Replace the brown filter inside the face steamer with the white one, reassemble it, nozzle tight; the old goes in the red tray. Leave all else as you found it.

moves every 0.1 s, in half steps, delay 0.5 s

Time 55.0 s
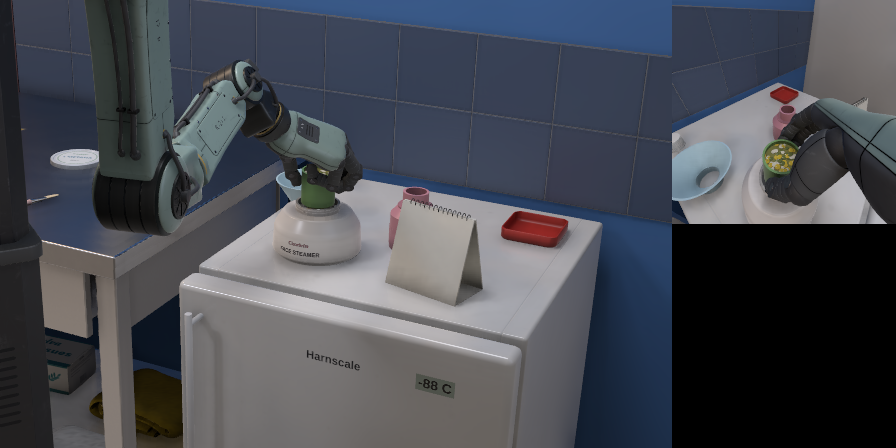C522 R496648672501584554600500497049t520522649i530590650m508590650r487548574e444613556

hold
R500500500
R501500502r500501499
R512498514500502500500
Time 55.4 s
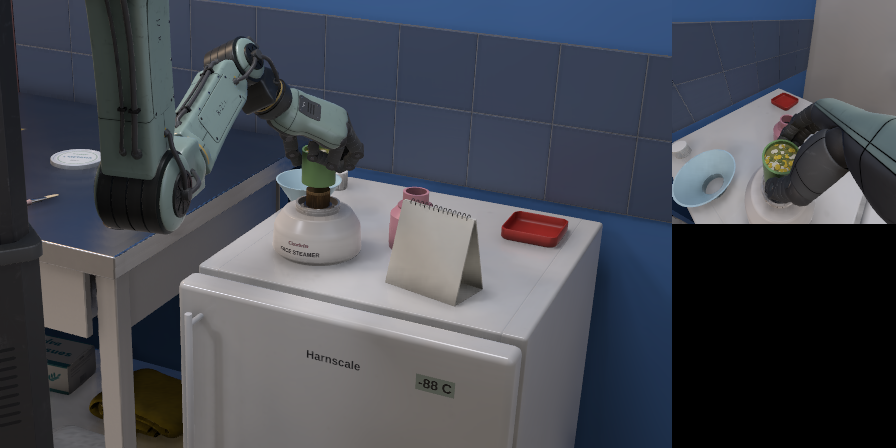C522 R496640672501584554600500498049t520521649i531589650m508590650r487550570e444613557

R526500531
R541502550498502499500
R552502568
R560508577500504500500
R564516578500506500500
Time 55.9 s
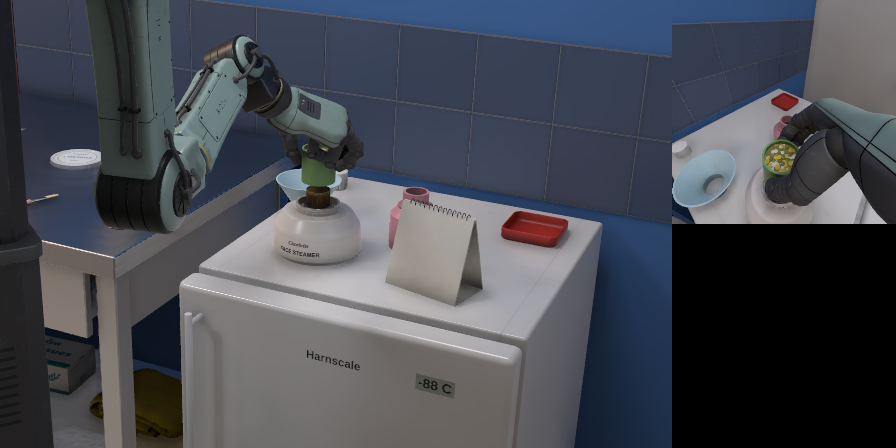C522 R496640673501584554600500498049t520521649i531589650m508590650r487551568e444613557

R563528576
R559538573498504499500
R550546563
R544550555501504498500
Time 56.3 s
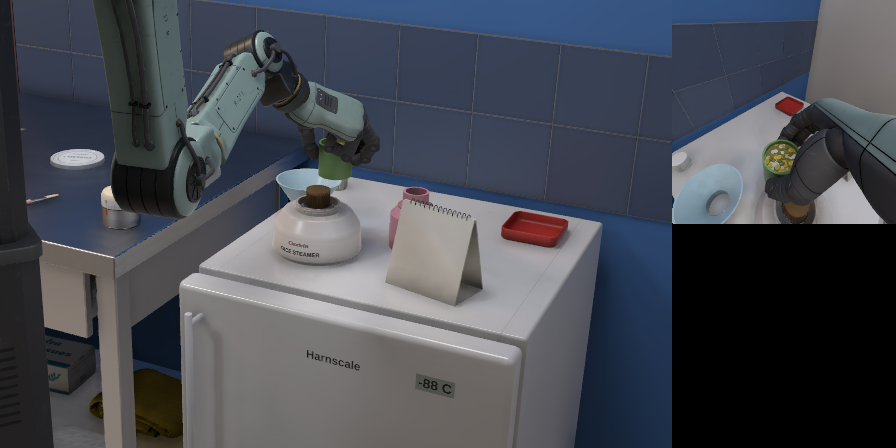C522 R504640683502584554600500496049t520521649i531589650m508590650r487551568e448611569

R538550547501504498500
R532544539
R529540534500502500500
R527538534500504500500
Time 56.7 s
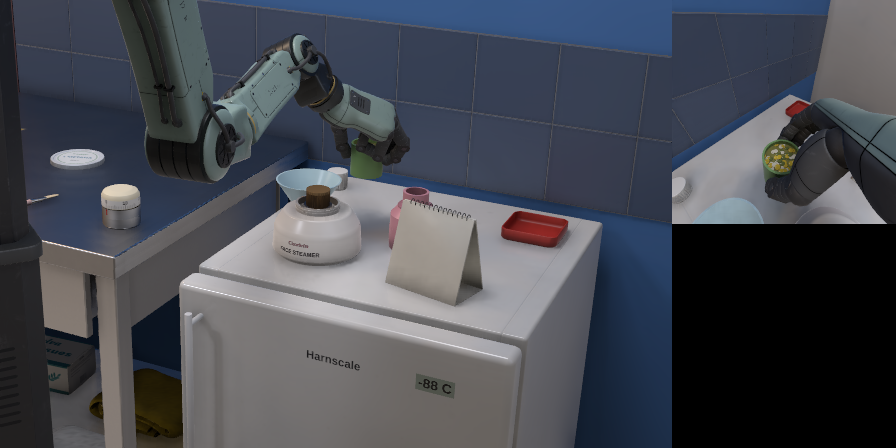C522 R518646700503585553600501493049t520521649i531589650m508590650r487551568e456605588

R523534528
R516532522
R514532517
R509532511t502516498
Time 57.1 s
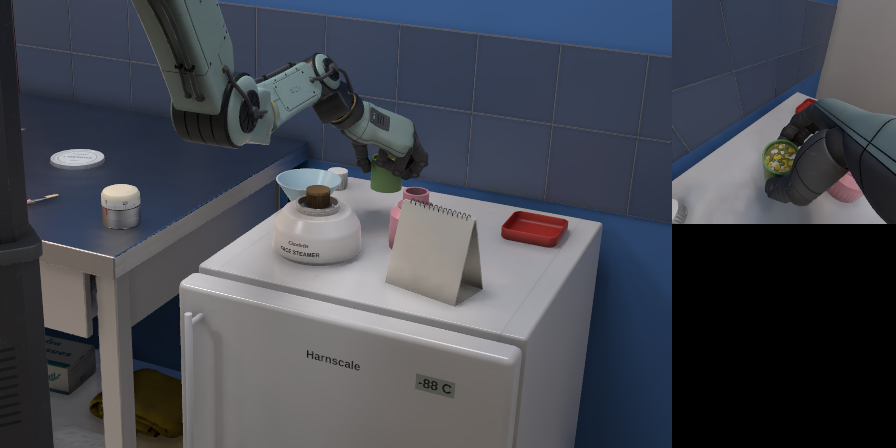C522 R527657711504585552600500491049t520521649i531589650m508590650r487551568e462598601

R503532503
R500522500
hold
hold
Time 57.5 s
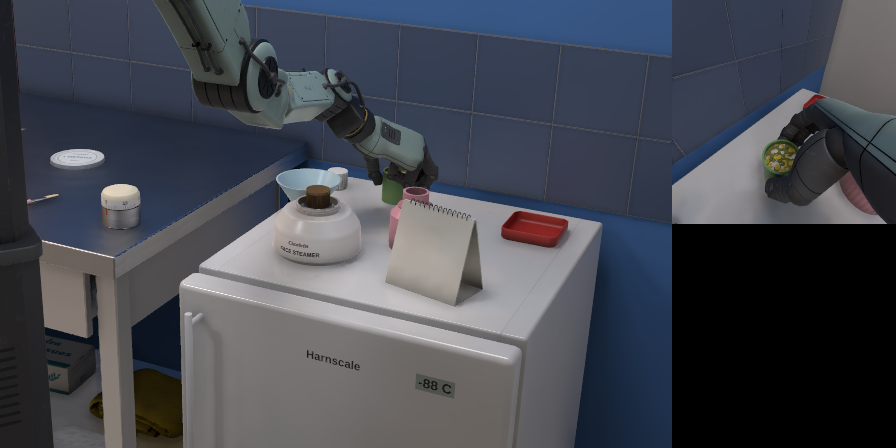C522 R532665718505585552599500490049t520521649i531589650m508590650r487551568e467589612

R499502498t501514498i499493499m500493498
Rt500506499i500497499m500497499
Rt500499500i500501500m500501500
R498502499499502502500
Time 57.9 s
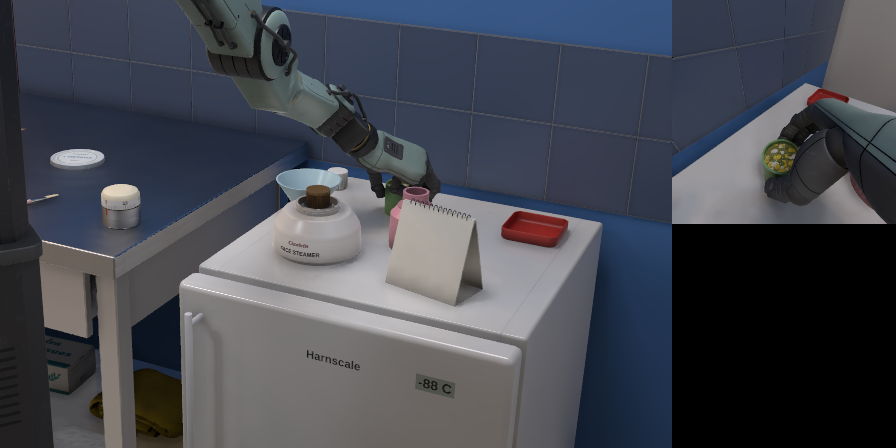C522 R533671719505585552599500490049t521521649i531589650m508590650r487551568e471581620

Ri500501500m500501500
R500498500500500500500t500499500i500501500m500501500
R502484501t500498500i500502500m500502500
R502468499t500494500i500506500m500506500r500499502
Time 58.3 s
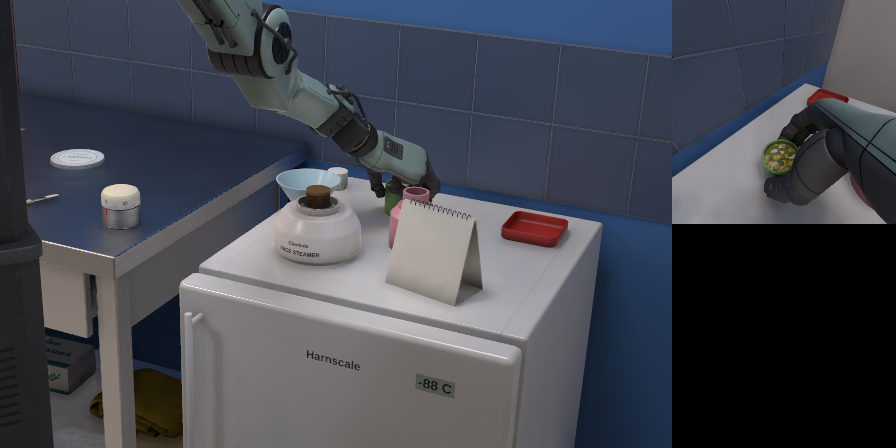C522 R533671719505585552599500490050t521521649i531589650m508590650r487551568e471581620

R500454500t499493500i500509500m500509500r500499506
R497446497t499493500i500508500m500508500r500497508
R491452489t499496500r500498508
R481466473501498498500r500499506
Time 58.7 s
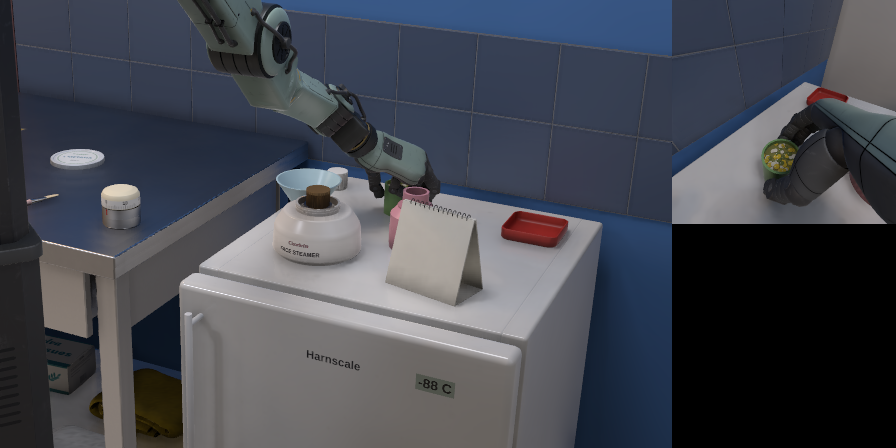C522 R533671719505585552599501489053t521519649i531591650m508591650r487551568e471581620

R471474460502498499500
R465476451504498499500
R462476446504496499500
R457474441t500501500
